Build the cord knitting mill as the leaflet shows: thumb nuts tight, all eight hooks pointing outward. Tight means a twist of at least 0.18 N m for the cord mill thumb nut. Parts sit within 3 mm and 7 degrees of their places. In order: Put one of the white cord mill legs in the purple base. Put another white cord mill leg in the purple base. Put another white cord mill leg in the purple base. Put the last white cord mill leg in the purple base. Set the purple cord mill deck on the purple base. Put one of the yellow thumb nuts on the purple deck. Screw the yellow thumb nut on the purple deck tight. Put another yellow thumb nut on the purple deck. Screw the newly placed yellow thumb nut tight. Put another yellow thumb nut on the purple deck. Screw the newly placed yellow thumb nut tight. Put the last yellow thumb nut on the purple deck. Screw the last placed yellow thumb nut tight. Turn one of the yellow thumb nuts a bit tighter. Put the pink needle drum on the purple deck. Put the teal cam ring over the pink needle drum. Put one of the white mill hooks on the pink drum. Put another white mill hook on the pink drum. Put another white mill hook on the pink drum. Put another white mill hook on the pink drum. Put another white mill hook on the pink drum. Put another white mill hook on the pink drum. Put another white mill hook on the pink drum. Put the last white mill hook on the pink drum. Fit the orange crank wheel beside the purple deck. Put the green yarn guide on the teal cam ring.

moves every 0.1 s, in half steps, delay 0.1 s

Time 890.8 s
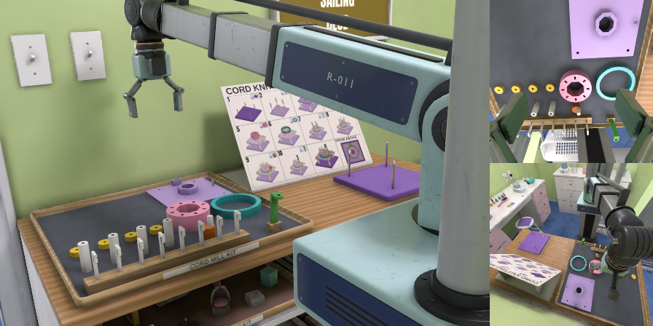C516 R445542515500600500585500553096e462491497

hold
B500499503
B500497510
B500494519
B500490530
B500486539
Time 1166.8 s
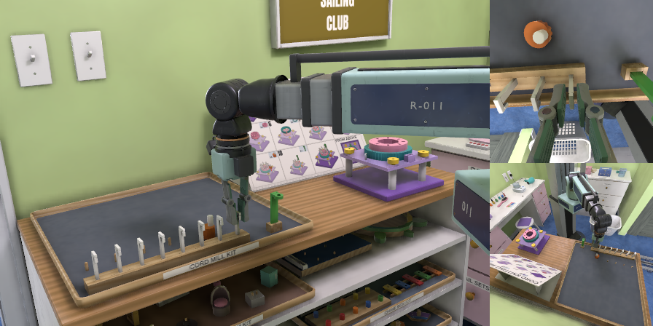C516 R490585464500600500586500551013e512528453

R500500500500500500487
hold
hold
hold
hold
hold
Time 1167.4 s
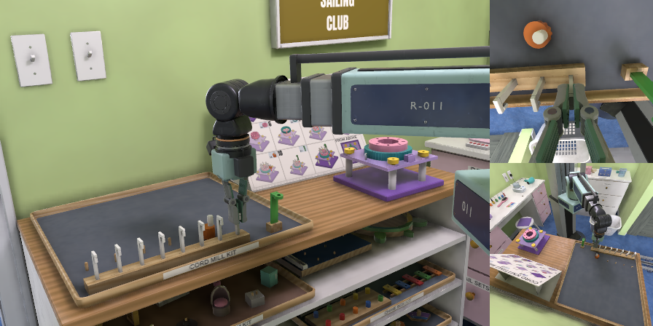C516 R490585464500600500586500551004e512528453

R500496500
R500480500
R500456502
R505426509500498500500
R513410522500492500500
R532418554500480500500
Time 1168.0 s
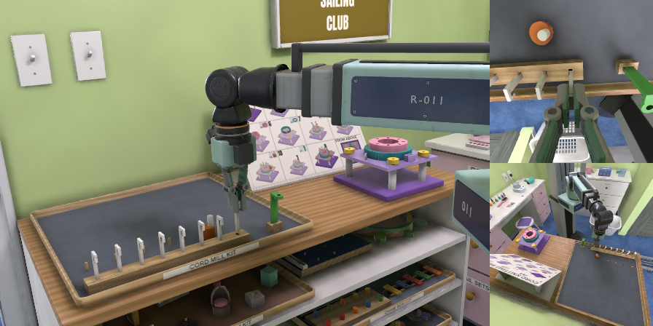C516 R490577465500600500585500552004e512523453

R551438583500470500500
R571456613500460500500
R585466627500454500500
R596470631502448500500
R602472630502448498500
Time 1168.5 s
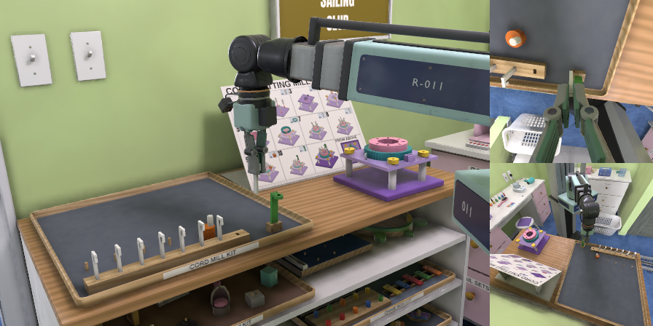C516 R504565487499600499568501574004e524511472

R606470626502446498500
R611470623502446498500
R617470618502446500500
R622470613502446500500
R625470609502446500500
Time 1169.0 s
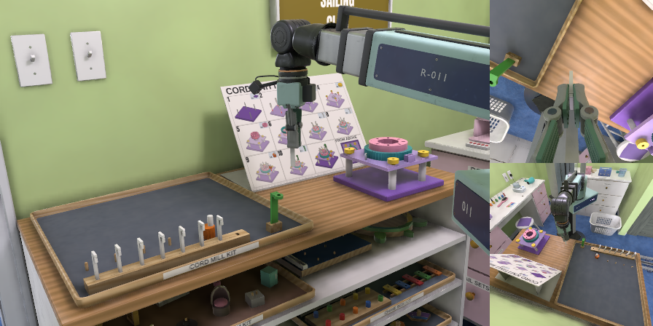C516 R525559510499600499539501592004e538507488

R628470602502446498500
R634470598502446498500
R637470593502446498500
R642470586502446498500
R645470582502446498500
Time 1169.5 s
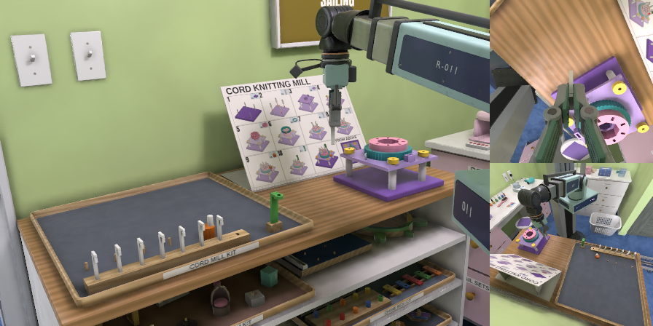C516 R552553530499600500501500600004e560502506

R649470575502446498500
R650472571500448500500
R645474562500450500500
R635482553500456498500
R609512539502464498500
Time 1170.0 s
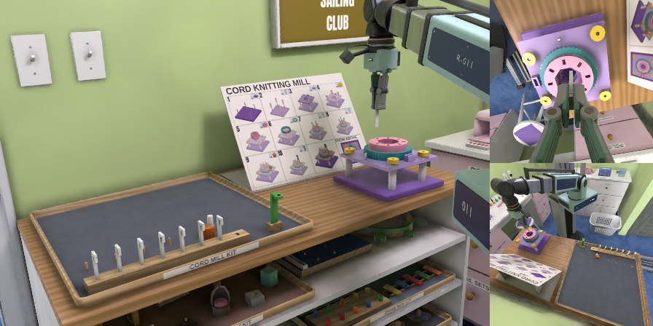C516 R585547546499600499462500593004e589496522

R579544529502474498500
R545560516
R521556507
R506536501
hold
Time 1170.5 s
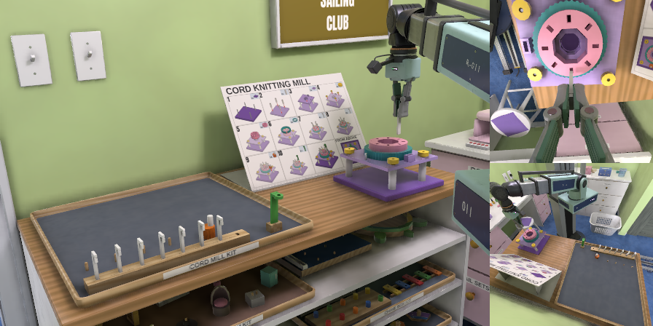C516 R595555549500600500452500588004e597502525

hold
hold
R500500500
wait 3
R500504502
R500506502
R500510502
R500512500
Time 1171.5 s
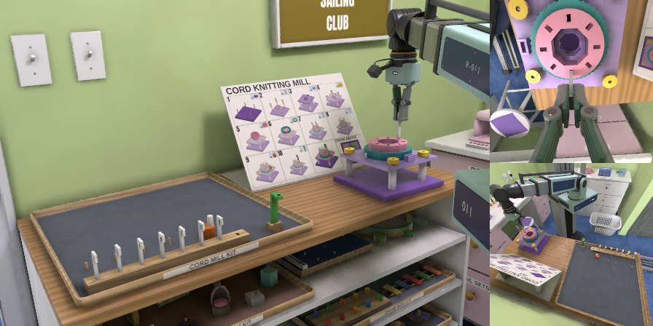C516 R595557549500600500452500588004e597505525

R500514500
R500514500
R500514500
R500514500
R500514500
